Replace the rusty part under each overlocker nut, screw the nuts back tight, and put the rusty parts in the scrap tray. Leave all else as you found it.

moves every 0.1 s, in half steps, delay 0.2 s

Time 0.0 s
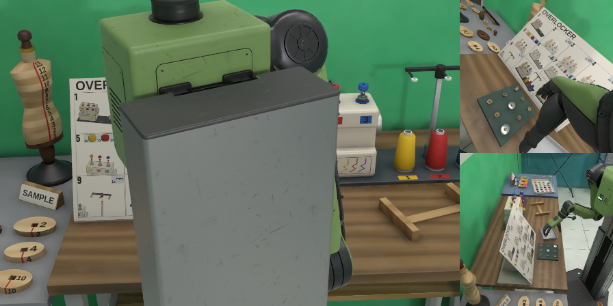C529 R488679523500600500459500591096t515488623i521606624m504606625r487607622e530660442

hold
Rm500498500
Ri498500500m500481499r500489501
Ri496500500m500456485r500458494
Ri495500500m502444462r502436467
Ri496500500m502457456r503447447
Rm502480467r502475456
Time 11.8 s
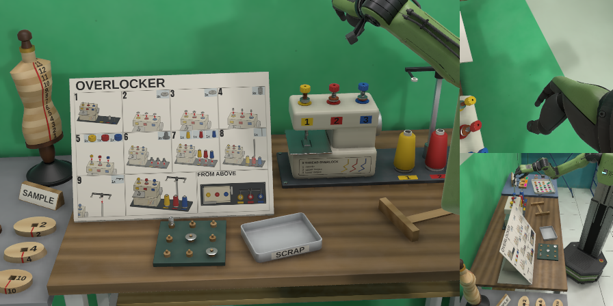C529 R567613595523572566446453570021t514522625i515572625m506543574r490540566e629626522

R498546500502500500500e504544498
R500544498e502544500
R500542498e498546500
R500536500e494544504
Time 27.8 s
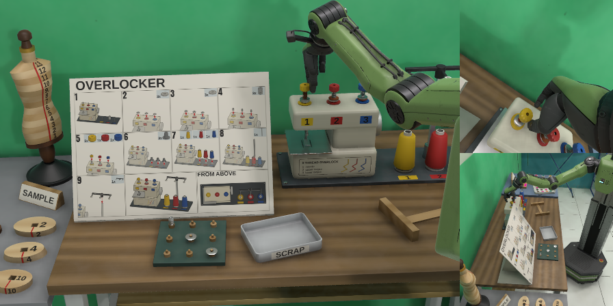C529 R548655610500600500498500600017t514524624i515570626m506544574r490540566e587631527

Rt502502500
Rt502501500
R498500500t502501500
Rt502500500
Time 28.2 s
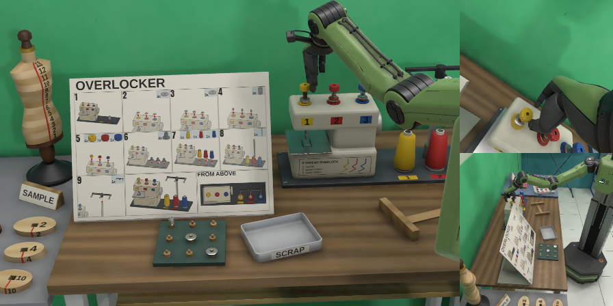C529 R548654610500600500498500600016t514526624i515570626m506544574r490540566e587631527

R498500498t503500500
R499500480500504500500
R501500454500508500500t503500500
R479500453500498500500
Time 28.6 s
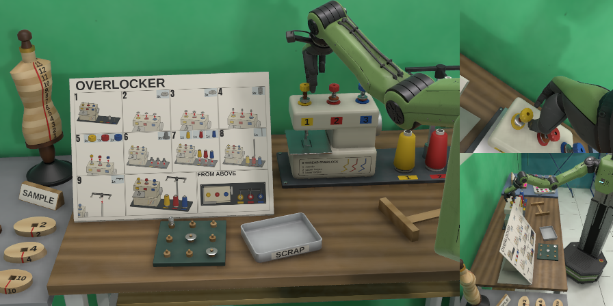C529 R548655610500600500498500600017t514525624i515570626m506544574r490540566e587631527

R446500471500482500500t499499500
R443500509500478500500
R464502538500484500500i501492499
R513498545500500500500
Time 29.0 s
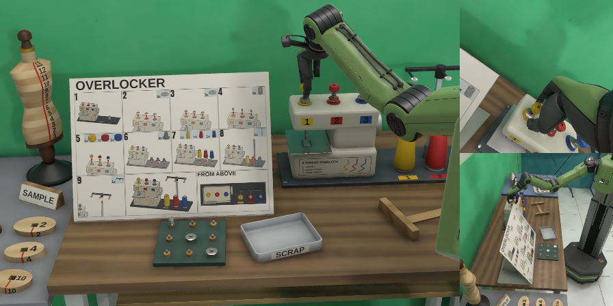C529 R542655603500600500493500600019t516525624i514575626m506544574r490540566e587636525

R556498529500516500500
R562500494500522500500i500500499
R538500462500518500500t496506499i500501500
R487502455500500500500i500501500
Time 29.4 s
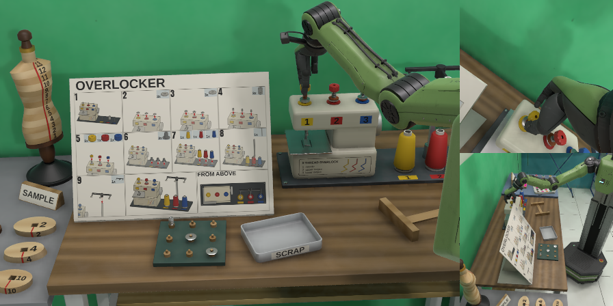C529 R546655609500600500496500600023t517519625i515569625m506544574r490540566e585630527

R442500471500482500500
R438500506500478500500
R462500538498484500500i501492499
R513498545500500500500
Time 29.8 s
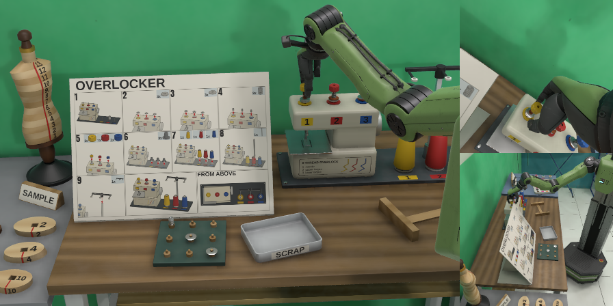C529 R542655603500600500493500600020t515525624i515575626m506544574r490540566e587636525

R556498529500516500500i500499500
R562500494502522500500
R538500462502518500500
R487502455500500500500
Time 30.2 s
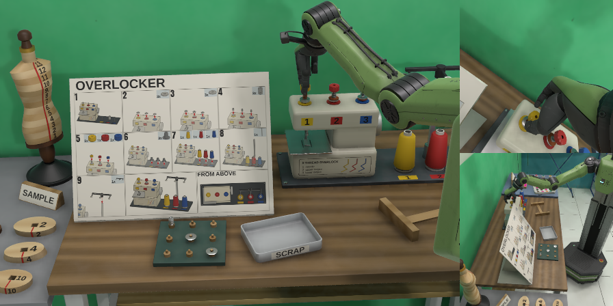C529 R545654609500600499496501600022t517519625i515569625m506544574r490540566e585630527

R442502471498482500500t500501500
R438500506500476500500
R462500538500482500500i501492499
R513496545500500500500
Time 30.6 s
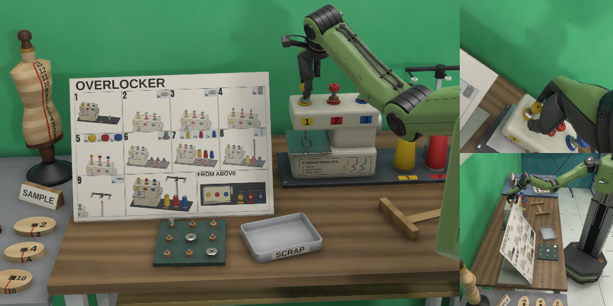C529 R542655603500600500493500600019t515525624i515575626m506544574r490540566e587636525

R556498527500518500500i500499500
R562502494500524500500
R538502462500518500500
R487502457500500500500
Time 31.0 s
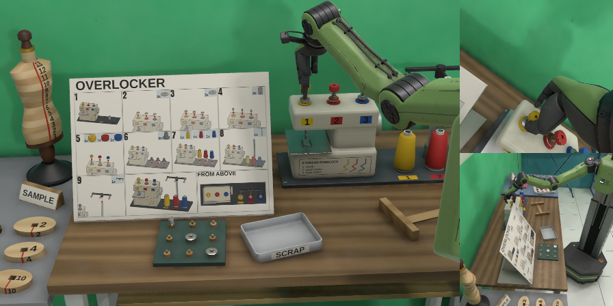C529 R545654609500600500496500600022t517519625i515569625m506544574r490540566e585630527

R442500471500482500500
R440498506500476500500
R464500536500482500500i501493499
R513498545500500500500
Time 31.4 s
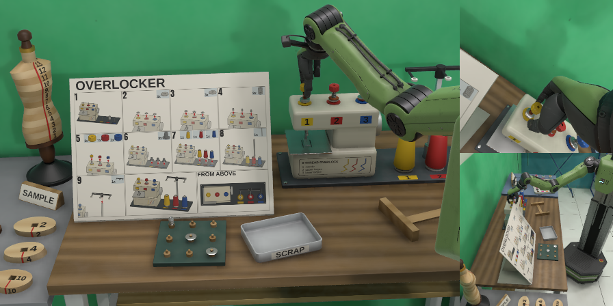C529 R542655603499600500493500600020t515524624i515574626m506544574r490540566e587636525

R554500529500518500500
R560500494500522500500
R538500462500518500500
R487502455500500500500
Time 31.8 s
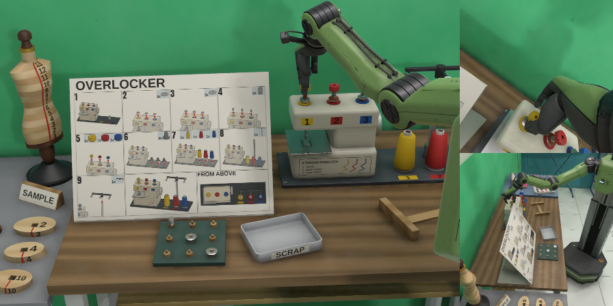C529 R545655609500600500496500600023t517519625i515569625m506544574r490540566e585630527

R444502471500482500500
R442498497500478500500
R467498518
R503494522500498500500
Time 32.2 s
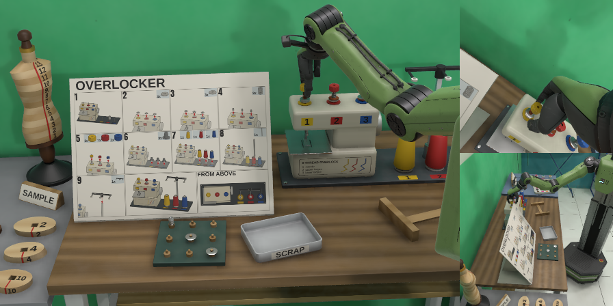C529 R542655603500600500493500600020t515524624i515574626m506544574r490540566e587636525

R525494514500508500500
R526496504
R512498499
R500500496500502500500
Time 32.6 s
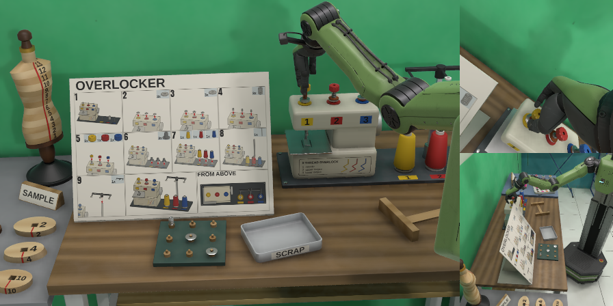C529 R543654606500600500493500600017t515524624i515569625m506544574r490540566e585632526

R498500498
R502500500
hold
hold
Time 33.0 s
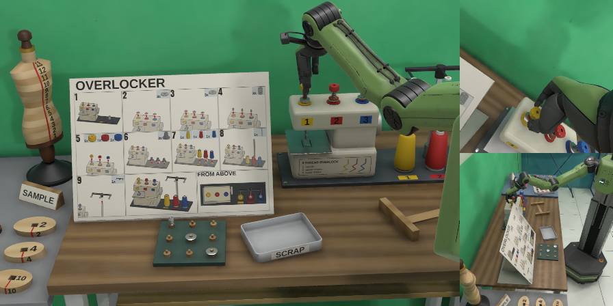C529 R543654606500600500495500600017t515524624i515569625m506544574r490540566e586633526

hold
Rt500504500i500496500
hold
Ri500496500
Rt500504500i500496500
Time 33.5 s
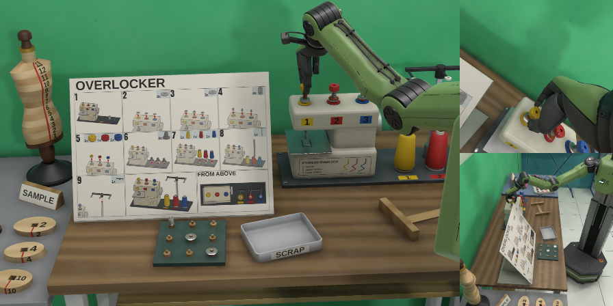C529 R544654606500600500495500600016t515525624i515569625m506544574r490540566e586633526

Ri500498500
Rt500501500
Rt500504499i500494499m500500499r500500499
Rt501509497i501490497m500500497r500500497
R500498500t501510497i502489497
R500494500t501512497i502488496m500500497r500500497
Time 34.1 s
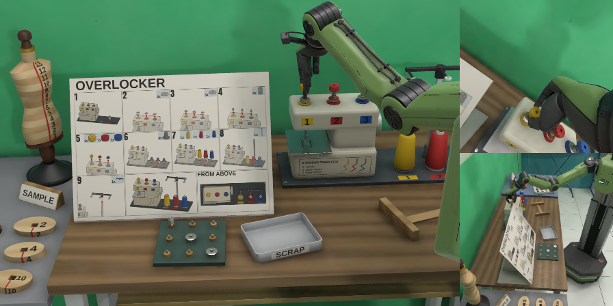C529 R544654606500600500495500600011t515529624i515566626m506544574r490540566e586633526

R500492500500498500500m500500497r500500497
R500492500i501489497m500500497
Rm500500497r500500497
R500498500
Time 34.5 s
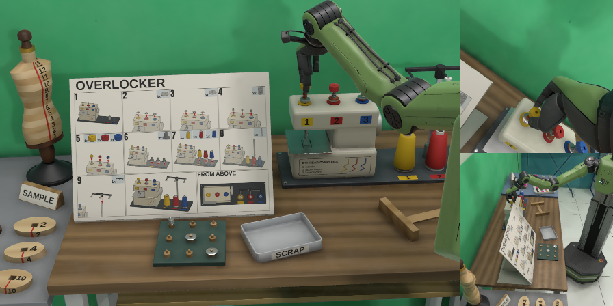C529 R544653606500600500494500600009t515529624i516564625m506544570r490540562e586632526

Rm500500497r500501497
hold
hold
R500490498m500500497r500501498
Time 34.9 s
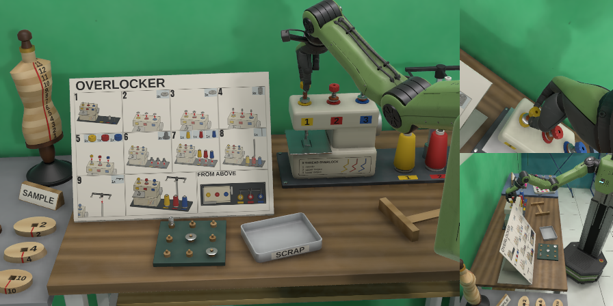C529 R544652606500600500494500600009t515530624i516564625m506544567r490540559e586632526

R500484500
R504482502
R510488507500502500500
R519496513500504500500
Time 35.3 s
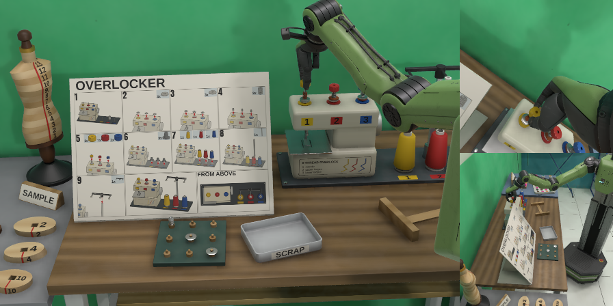C529 R544651606500600500494500600009t515530624i515564625m507544564r490542556e585631526

R525508519500508500500
R531522524500510500500
R533534526500510500500
R529540522500508500500
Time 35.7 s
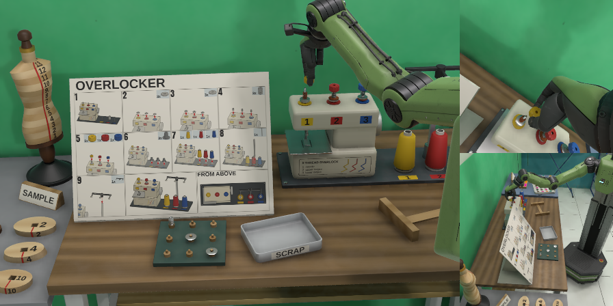C529 R547650609500600500497500600009t515530624i515564625m507544563r490542556e587630527

R519540515500506500500
R510534507
R504530500502502500500
R500522498
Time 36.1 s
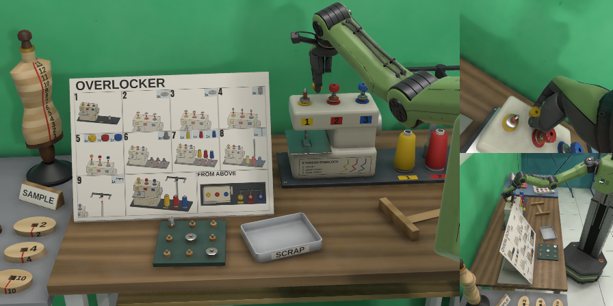C529 R552657613500600500503500600009t515530624i515564625m507544563r490542556e589630528

R500514498
hold
hold
R500502500t501508498i501491498m500501500r500501500
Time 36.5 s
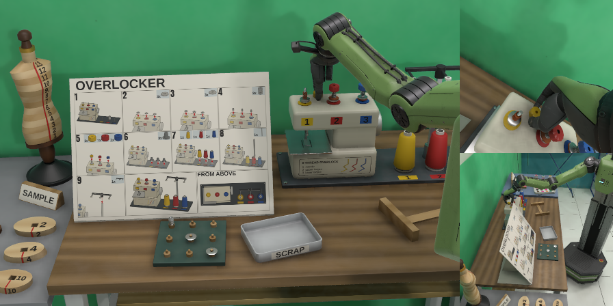C529 R553662613500600500504500600009t515530624i515564625m507544563r490542556e590633527

Rt500503499i500497499
R500504500t500499500i500501500m500499500r500499500
Rt500498500i500502500m500499500r500499500
Rt500497500i500504500
R500502500t500496500i500505500
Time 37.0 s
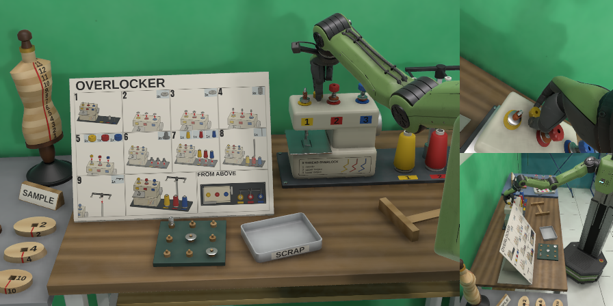C529 R553662613500600501504499600011t515529624i515565625m507544563r490543556e590633527

R498490500t500494500i500506500m500500505r500499504
R498476500498498500500t500494500i500506500m500500507r500499505
R488462493500496500500i500502500m500501507r500498506
R479458481500494500500t500499500m500500506r500499506
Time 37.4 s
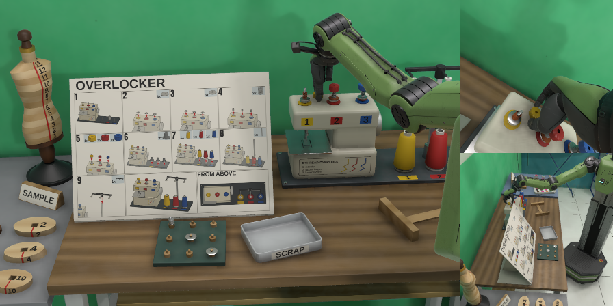C529 R553662613500600500504500600016t515525624i515570625m507543564r490541557e590632527

R462468468500490500500i500499500m500500505r500500505
R452486463500486500500
R462510472
R483522487t500501500r500500501
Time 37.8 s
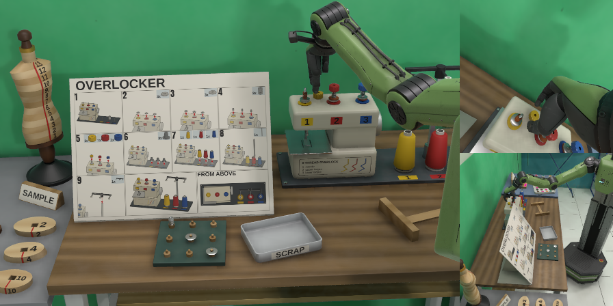C529 R549654610500600500499500600021t515522624i515572625m507543572r490540564e588631527

R496522498
R498518500
R498508500i500499500
hold
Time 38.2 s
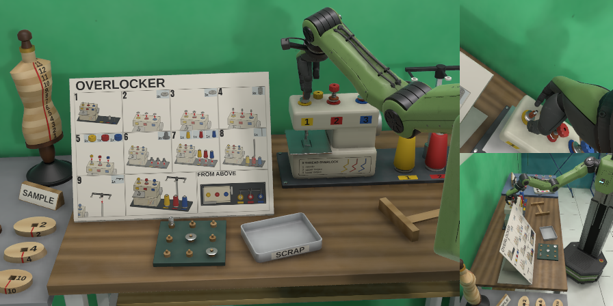C529 R544658606500600500495500600020t515523624i515572625m507543574r490540566e587634525

hold
hold
Rt500503500i499497500
Rt500504500i499496500
Ri500496500
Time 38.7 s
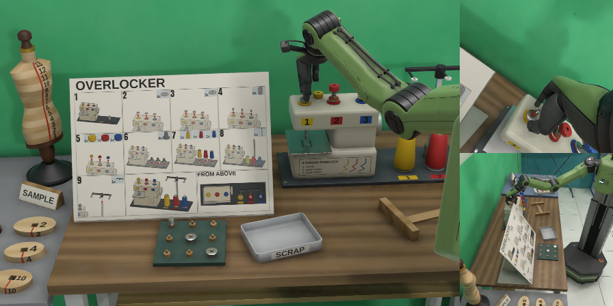C529 R544659606500600500495500600019t515523624i515571625m507543574r490540566e587635525

Rt500503500i500495500
R500500500t500503500i500495500
Rt500503500
Rt500503500i501495500
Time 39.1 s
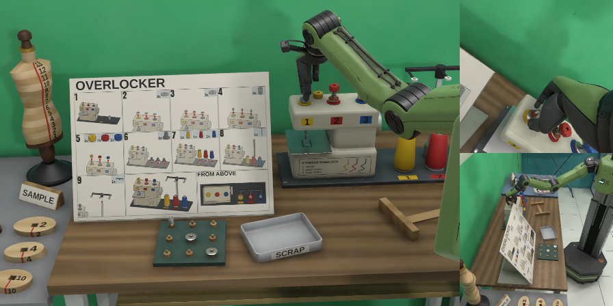C529 R544659606500600500495500600014t515527624i515567625m507543574r490540566e587635525

Rt500503500i501495500
Rt500503500i501495500
Rt500503500i500495500
Rt500504500i500495500
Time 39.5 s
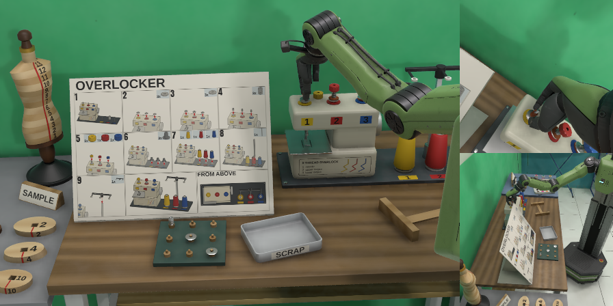C529 R544659606500600500495500600007t515530624i516561625m507544574r490540566e587635525

Ri500495500
Rt500501500i500498499
Rt500505499i501494498m500500498r500500498
Rt500507498i501493497m500500497r500500497
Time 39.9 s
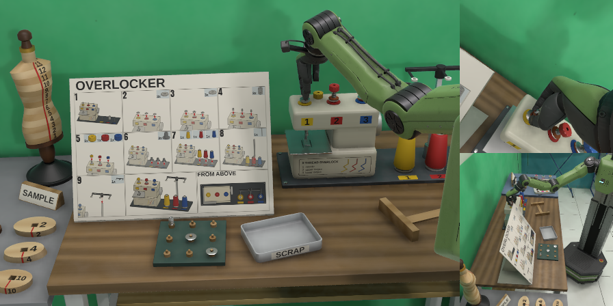C529 R544659606500600500495500600003t515533624i516557626m507544574r490540566e587635525

Rt500509498i501492498
Rt501509498m500500497r500500497
Ri501492498m500500497r500500497
Rm500500497
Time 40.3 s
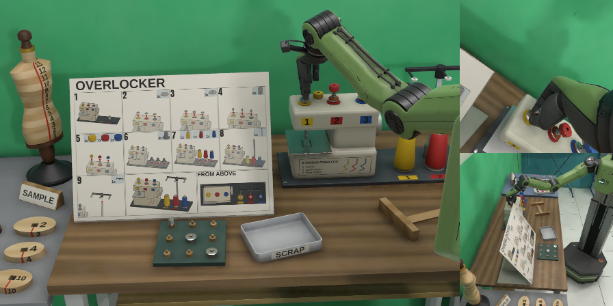C529 R544659606500600500495500600001t515533624i516556625m507544572r490540564e587635525

R500498500t501507498i502491497m500500497r500500497
R500490500
R500480500t500505499i501494498m500500497r500501498
R500470500500498500500t500504499i500496499
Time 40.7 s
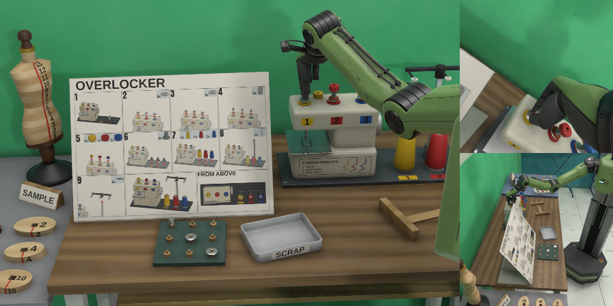C529 R544659606500600500495500600001t515534624i516556626m507544568r490540560e586635525

R500464498m500501500r500501500
R500462494m500500501r500501501
R497464488500498500500i501495498m500500502
R490478465t500503499i501496499r500500501
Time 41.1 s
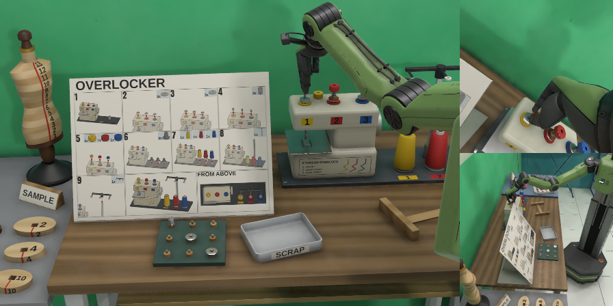C529 R544653606500600500494500600001t515533625i516556626m507544566r490541559e586632526

R484494439500498500500t500503499i500497499
R482508433500498500500t500502501i500499501m499500507r500498507
R490508459
R497504488t500503501r500499505
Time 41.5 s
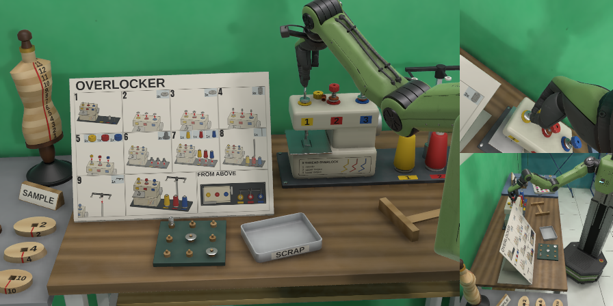C529 R542649600500600500493500600000t515538623i517551625m507544568r490542560e586635525

Rt500505500m500500502
R500500500500500500500t500505498i500495498m501500500 B500500500
Rt500508497i501492497m500500498r500501498
Rt501504498i501496499m500500498
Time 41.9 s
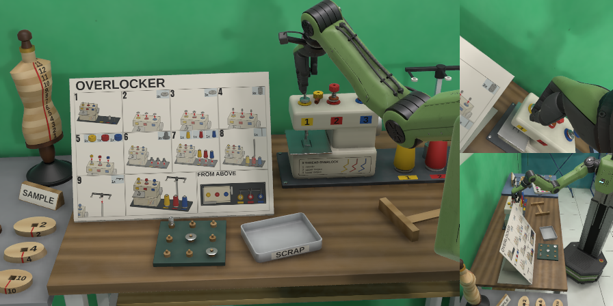C529 R541650595500600500493500600000t515539625i517552626m506544574r490540566e586638523

Rt500494500i499508501m500500499r500500499
Rt500484500i498518500m500500501r500500501
Rt500482500i498520499m500500502
hold
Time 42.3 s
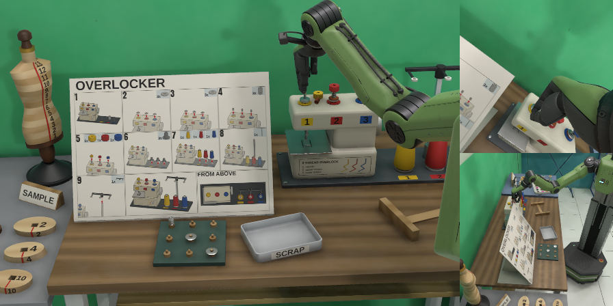C529 R541650594500600501493499600000t515539624i517552626m506544573r490541564e587639523

Rr500500501
Ri500503500
R500500500
hold
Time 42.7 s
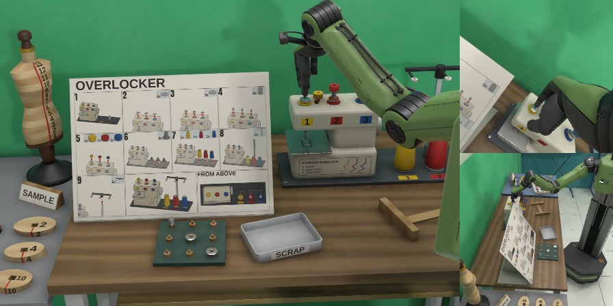C529 R541650594500600501493499600020t515522624i515571625m506544574r490541565e587639523

hold
R508498506500502500500t500502500i500499500
R517496517498506500500t500505500i500496500
R532496534498510500500
R543496547500514500500t500501500i500499500
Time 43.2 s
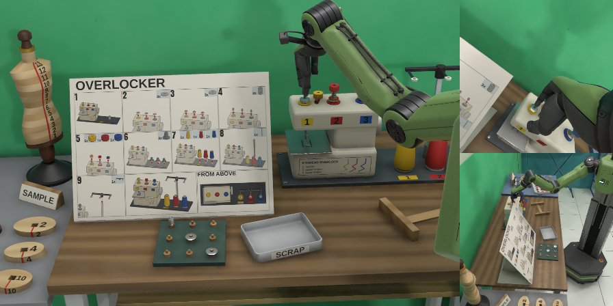C529 R542649595500600500494500600021t515522624i515572625m506544574r490541566e587638523

R543502547500514500500t500505499i500495499m500500498r500500499
R536508536500512500500t500501500i500499500m500500499r500499500
R521510519t500505499i500495499m500500498r500500498
R510508509t500499501i500501501m500500501r500500501
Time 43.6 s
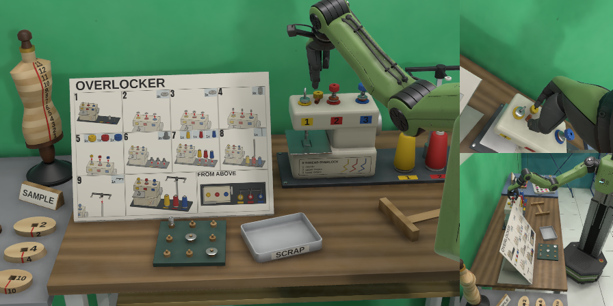C529 R550649604500600499503501600014t515527624i515568625m506544573r490541566e589634526

Rt500502500i500498500r500501500
Rt500497501i500502501r500500501
Rt500498500
Ri499501500
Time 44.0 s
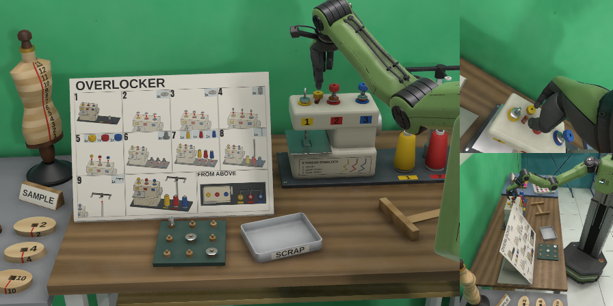C529 R552651606500600500505500600013t515528624i516567625m506544574r490541566e590633527

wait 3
R500502500500490492500t500503500i500497500
R498504500501476486500t501507499i501493499m500500498r500500498
R496506498501470480500t500502500i500498500m500500501r500499500
R494508498501468480500t501506499i501494499m500500499r500500499
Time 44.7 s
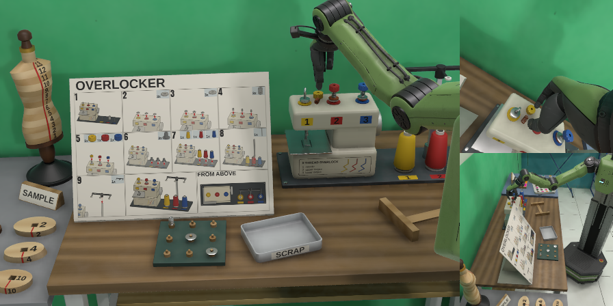C529 R552651606502600500502500600014t515526624i515568625m506544574r490540566e590633527

R494514498503466478500t500498501i500502501m500500501r500500501
R496516498505466478500
R496518498507468480500m500500501
R496518498507470480500i499501500
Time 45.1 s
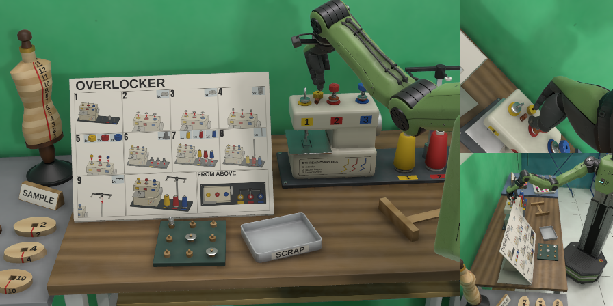C529 R552653606516599503480500598006t516531624i516562625m506543573r490540565e590634526

R496518496507472482500
R496516496507474482500
R496514498507478486500
R498512498505484490500
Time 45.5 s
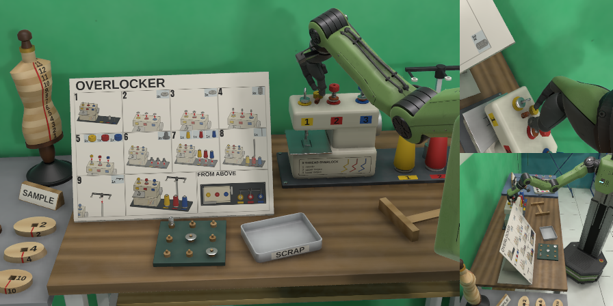C529 R552656606528595513459500591011t515529625i515565626m506543574r490540566e591638525

R498506498502492494500
hold
hold
R500500500
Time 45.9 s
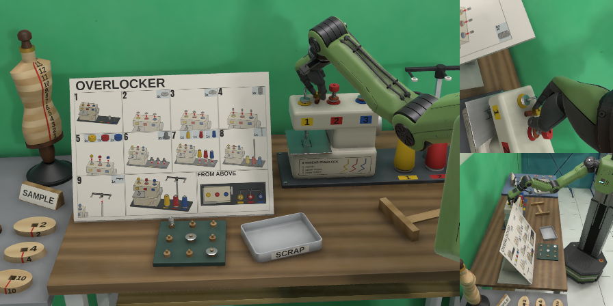C529 R551659606533592520448500586011t515528625i515565626m506543574r490540566e592640523

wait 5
R500500502
hold
hold
hold
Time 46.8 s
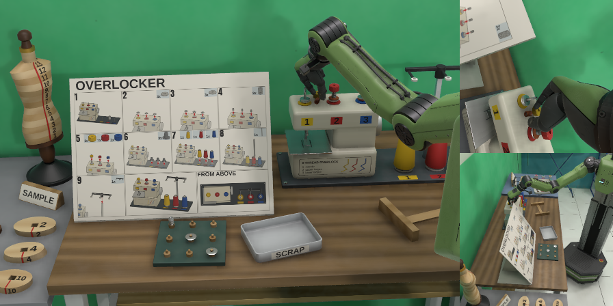C529 R551659606533592520448500586011t515528625i515565626m506543574r490540566e591640523

R500504498
R498512498502498500500
R498516498
R498514500
R500510500
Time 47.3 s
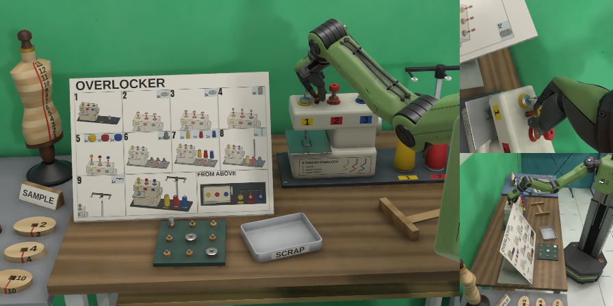C529 R551660606533592521448500585011t515528625i515565626m506543574r490540566e592641523

R500508500
hold
hold
Rt500506500i501494500
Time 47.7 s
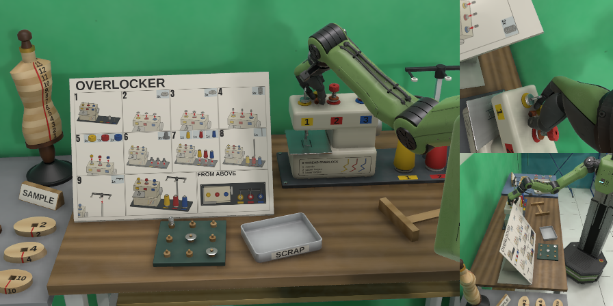C529 R551662606533592521448499585011t515528625i515565626m506543574r490540566e592642523

hold
Rt500506500i501494500
Rt500506500i500493500
Rt500506500i501493500
Rt500502499i500495499
